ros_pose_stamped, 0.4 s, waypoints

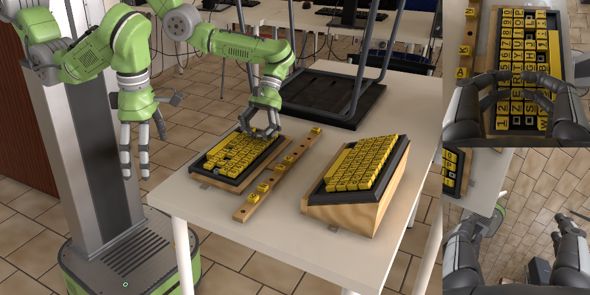R 479 -197 209, 1 2 -100, 57 -82 -1, 126, tips 18 -74 147, 18 74 147, -18 74 147, -18 -74 147. L 448 214 50, 8 -56 -82, -99 -15 0, 9, tips 18 13 131, 18 -12 130, -18 -16 133, -18 16 134. Base. Camera 1092 -634 653, -58 63 -51, 75 66 -4
right_pose: {position: {x: 0.4795, y: -0.1967, z: 0.2093}, orientation: {x: -0.954, y: -0.300, z: -0.007, w: 0.006}}
right_gripper: {position: 0.1261}
right_thumb: {thumb_x: 0.0184, thumb_y: -0.0738, thumb_z: 0.1467}
right_index: {index_x: 0.0184, index_y: 0.0737, index_z: 0.1467}
right_middle: {middle_x: -0.0184, middle_y: 0.0737, middle_z: 0.1467}
right_ring: {ring_x: -0.0184, ring_y: -0.0736, ring_z: 0.1467}
left_pose: {position: {x: 0.4481, y: 0.2138, z: 0.0505}, orientation: {x: 0.723, y: -0.623, z: 0.226, w: 0.195}}
left_gripper: {position: 0.0093}
left_thumb: {thumb_x: 0.0184, thumb_y: 0.0128, thumb_z: 0.1306}
left_index: {index_x: 0.0184, index_y: -0.0125, index_z: 0.1304}
left_middle: {middle_x: -0.0184, middle_y: -0.0156, middle_z: 0.1330}
left_ring: {ring_x: -0.0184, ring_y: 0.0160, ring_z: 0.1336}
base: {forward: 0.0000, left: 0.0000, turn_left: 0.000}

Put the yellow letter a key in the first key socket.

right_pose: {position: {x: 0.4785, y: -0.1968, z: 0.2099}, orientation: {x: -0.954, y: -0.300, z: -0.007, w: 0.007}}
left_pose: {position: {x: 0.5194, y: 0.2016, z: 0.0636}, orientation: {x: 0.734, y: -0.640, z: 0.171, w: 0.148}}
left_gripper: {position: 0.0252}
left_thumb: {thumb_x: 0.0184, thumb_y: 0.0204, thumb_z: 0.1306}
left_index: {index_x: 0.0184, index_y: -0.0203, index_z: 0.1304}
left_middle: {middle_x: -0.0184, middle_y: -0.0214, middle_z: 0.1308}
left_ring: {ring_x: -0.0184, ring_y: 0.0218, ring_z: 0.1308}
